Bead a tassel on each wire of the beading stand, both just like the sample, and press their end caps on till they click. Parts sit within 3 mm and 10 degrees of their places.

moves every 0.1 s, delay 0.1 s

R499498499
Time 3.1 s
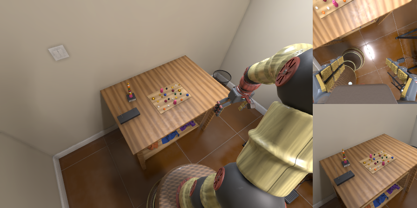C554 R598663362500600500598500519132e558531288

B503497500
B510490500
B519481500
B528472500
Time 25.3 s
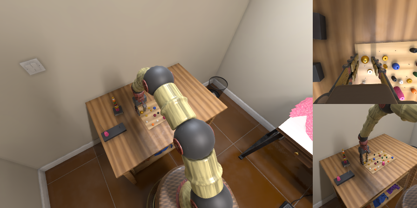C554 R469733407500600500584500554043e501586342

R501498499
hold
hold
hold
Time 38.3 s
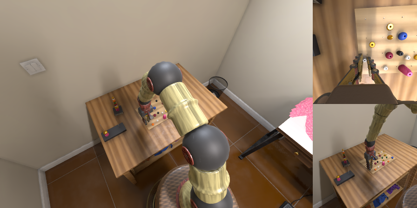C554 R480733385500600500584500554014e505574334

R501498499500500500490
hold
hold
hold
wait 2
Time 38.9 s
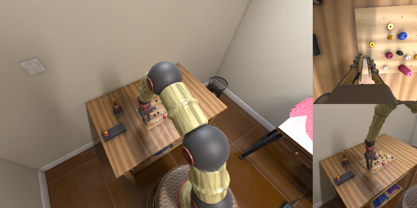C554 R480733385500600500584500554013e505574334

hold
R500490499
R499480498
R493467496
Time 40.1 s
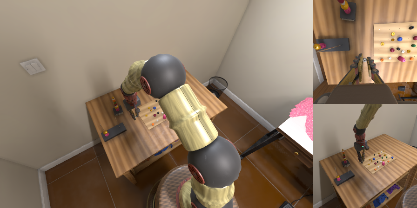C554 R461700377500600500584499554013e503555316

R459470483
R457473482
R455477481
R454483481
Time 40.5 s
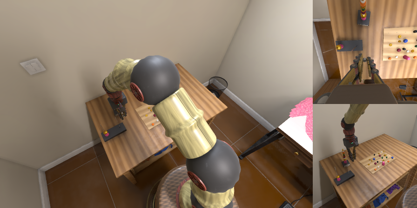C554 R441686369501600500584499554013e496551308

R453488481
R455496481
R459502483
R467507486
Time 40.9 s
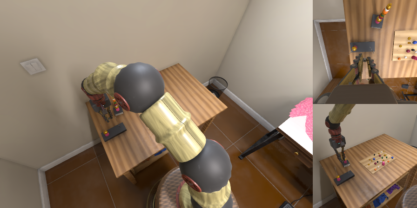C554 R424683363501600500584499554013e489554305

R475508489
R485506492
R491503495
R497502498
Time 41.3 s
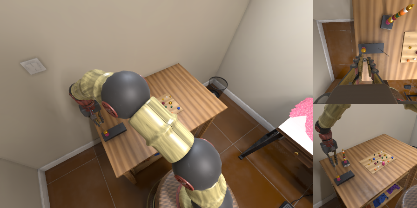C554 R412687358500600500584500554013e482558304

R500501499
hold
R501499499
hold
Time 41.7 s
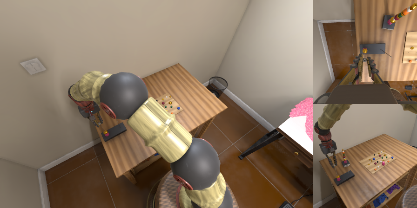C554 R411688358500600500584500554013e481559305

hold
hold
R502499499
R502500499
R502501499
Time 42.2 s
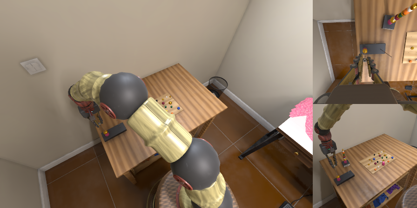C554 R411688358500600500584500554013e481559305

R502503499
R502504499
R501504499
R501504499
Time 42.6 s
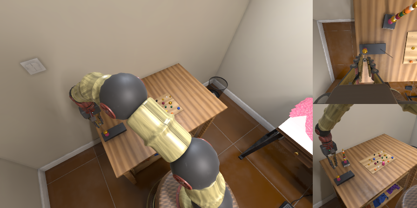C554 R411690358500600500584500554013e481560305

hold
hold
hold
R501506499
R501514499
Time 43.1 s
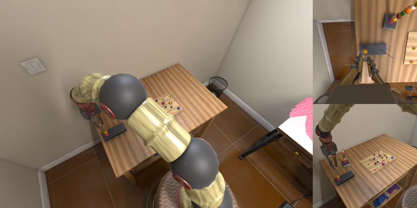C554 R411691358500600500584500554013e480561306

R502523499
R501528499
R501531499
R501531499
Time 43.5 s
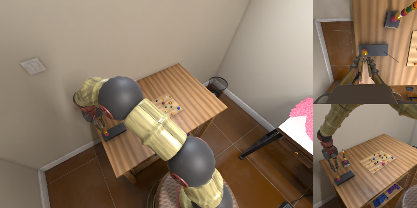C554 R411702358501600500584500554013e476567308

R501526499
R502522499
R501514499
R501508499500500500513
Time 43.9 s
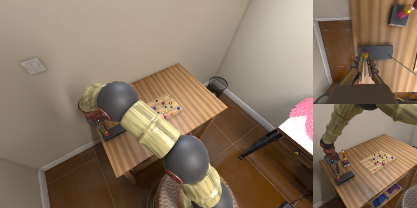C554 R411714358500600500584500554013e474573310

R501502499
hold
hold
hold
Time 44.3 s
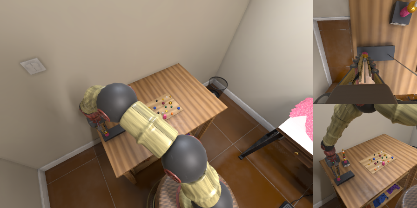C554 R411716357500600500584500554016e473574311

R501498500
hold
hold
hold
R505494493
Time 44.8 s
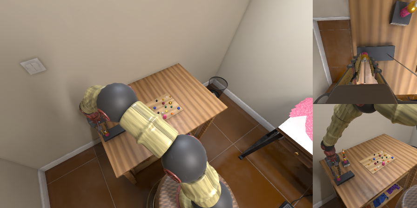C554 R411716358500600500584500554026e473574311

R510490485
R518483475
R525479469500500500511
R532476473500502500500
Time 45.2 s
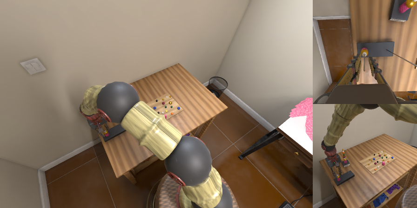C554 R415713352500600500584500554026e476569307

R537477484500505500500
R541481504500507500500
R542487521499508500500
R541493533499509499500
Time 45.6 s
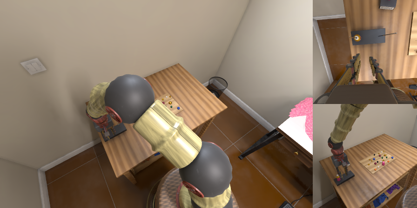C554 R431703348499600501588500548037e489556304

R539498537500510499500
R537501539500511499500
R537503539500511499500
R537505539501511500500
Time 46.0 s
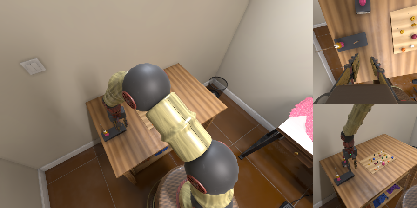C554 R447703363500600499594501535037e496556312

R537507538501511500500
R538509537501511499500
R539510536501511499500
R540512534501511500500
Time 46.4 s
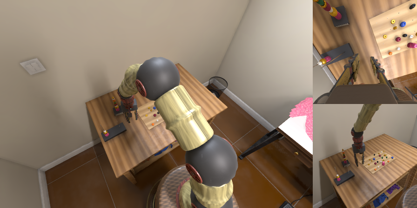C554 R462707379500600499598500519037e502560321

R541513532501511500500
R543515529501510499500
R543516526501509499500
R542518520501508500500
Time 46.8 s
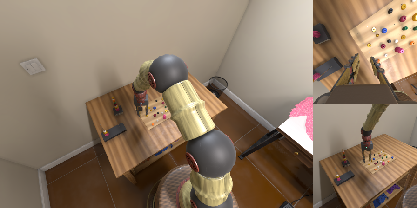C554 R479714392500600500600500504037e510565330

R539518516501507500500
R532518510
R523516505500502499500
R513513501
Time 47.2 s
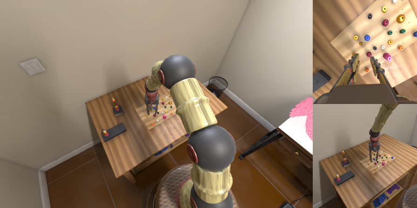C554 R493722398499600500600500496037e515571336

R505509500
R502504500501500500500
R501502499
hold
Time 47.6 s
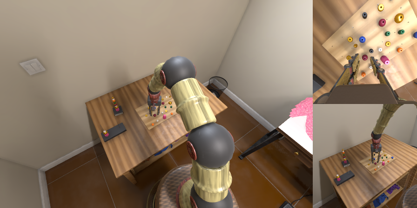C554 R495726399500600500600500495037e516572338

hold
hold
R501499499
R502501498
R502503498
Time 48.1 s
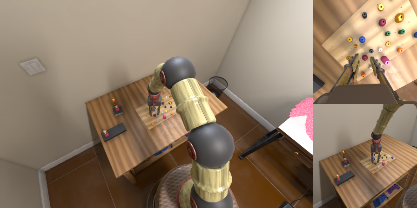C554 R495726399500600500600500495037e515573338

R501504499
R501504499
R501504499
R501504499
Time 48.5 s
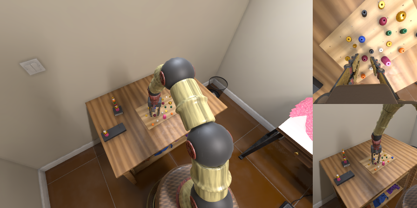C554 R495729398500600500600500495037e515575339

R501504499
R501504499
R501503499
R501501500
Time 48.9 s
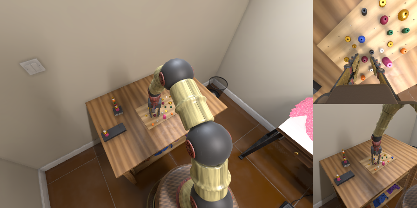C554 R495731398500600500600500495037e515576340

R501500500
hold
R501498499500500500479
hold
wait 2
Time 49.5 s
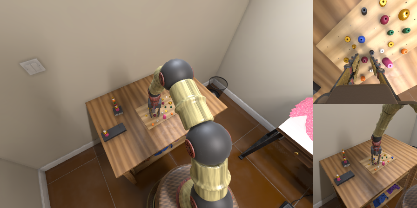C554 R495732398500600500600500495037e515576340

hold
hold
hold
hold
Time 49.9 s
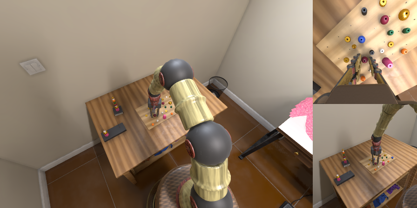C554 R495732398500600500600500495022e515576340

hold
hold
R501498499500500500492
hold
hold
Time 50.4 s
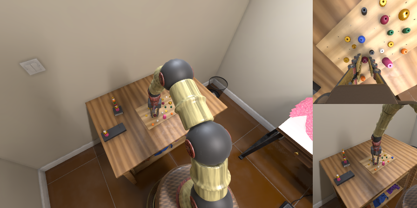C554 R495732398500600500600500495022e515576340

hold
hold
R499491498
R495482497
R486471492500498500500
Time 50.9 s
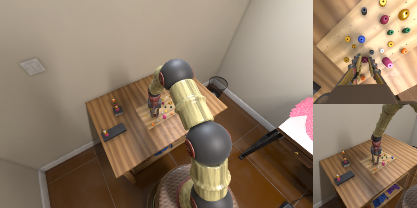C554 R495730398500600500600500495021e515574338

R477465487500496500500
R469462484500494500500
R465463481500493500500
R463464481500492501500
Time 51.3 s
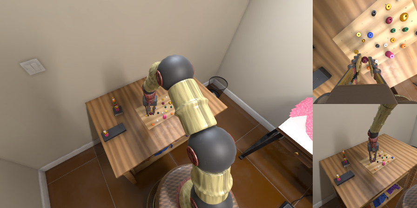C554 R484716393501600501600499502023e510564329

R463465481499490501500
R462466481499489501500
R461467480499489500500
R460469479499489500500
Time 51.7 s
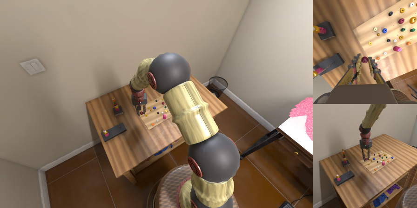C554 R470704386500600501599500514022e506558322

R459470479499489500500
R458472479500489501500
R457474479500489501500
R456477478499489501500
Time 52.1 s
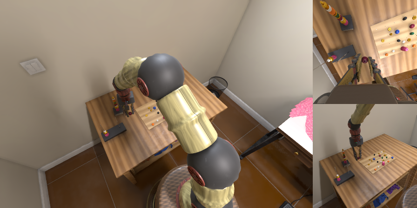C554 R453692378500600501596499530021e501553313

R455480477499489500500
R454485477500489500500
R453488477500490501500
R456494477499492501500
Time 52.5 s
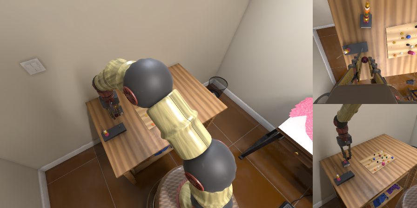C554 R431683368501600501589499546021e492553306

R459499479499493501500
R467505482500495501500
R474507486500497501500
R484507491
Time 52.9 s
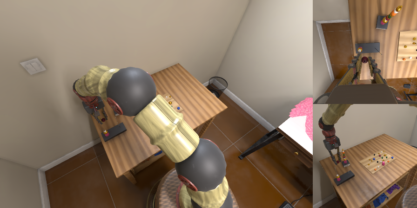C554 R415684360501600500584499554021e484557305

R491504495
R498502497
R500500498
R501499499
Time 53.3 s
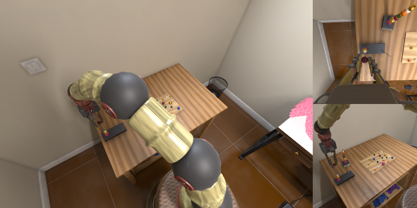C554 R411686358500600500584500554021e482559304

hold
R501499500
hold
hold
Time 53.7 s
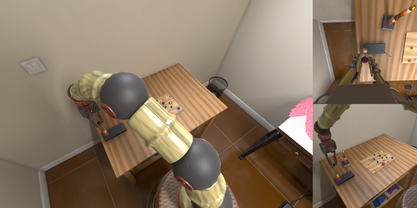C554 R411687358500600500584500554021e482559305

hold
R502499498
R502500498
R502502498
R501503499
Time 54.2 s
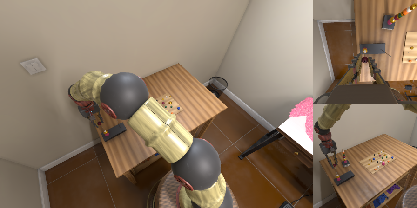C554 R411688358500600500584500554021e482559305

R501504499
R501504499
R502504499
hold
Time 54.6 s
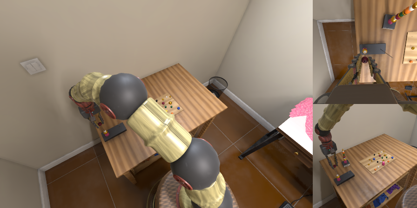C554 R411690358500600500584500554021e481560305

R501500499
hold
R501498499
hold
R501504499
R501513499
